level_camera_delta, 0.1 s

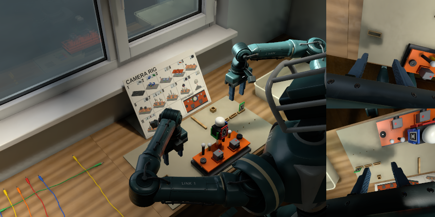R 262 936 1151, -1 100 -1, -79 -1 -61, 49. L -14 1027 894, 0 100 0, 79 0 61, 58. Base. Camera 1188, -3 65 76, 100 5 0

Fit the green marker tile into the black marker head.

R527506560500500499500 L500500500 B500500500
